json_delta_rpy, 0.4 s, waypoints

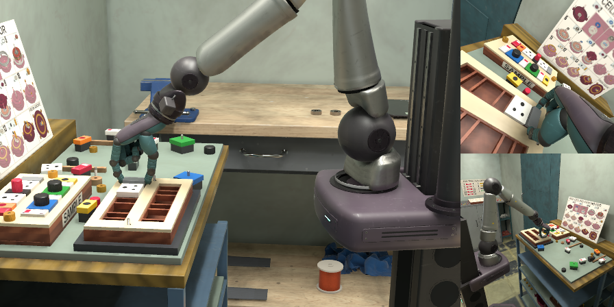R 530 -29 71, 0 1 -100, 98 -20 0, 24, tips 14 20 124, 14 73 125, 6 45 63, -10 43 56, -22 42 51. Base. Camera 510 1387 547, -12 -95 -29, -99 12 0

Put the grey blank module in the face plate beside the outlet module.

{"arm": {"position": {"x": -0.2, "y": 0.2, "z": 1.2}, "rotation": {"roll": 0.0, "pitch": 0.1, "yaw": 0.0}, "grip": 0.26, "thumb": {"thumb_x": 0.2, "thumb_y": -2.1, "thumb_z": 0.0}, "index": {"index_x": 0.2, "index_y": 2.4, "index_z": 0.3}, "middle": {"middle_x": 0.0, "middle_y": 0.0, "middle_z": -0.1}, "ring": {"ring_x": -0.1, "ring_y": 0.3, "ring_z": -0.2}, "little": {"little_x": 0.5, "little_y": -0.5, "little_z": 0.4}}, "base": {"forward": -0.1, "left": -0.1, "turn_left": 0.0}}
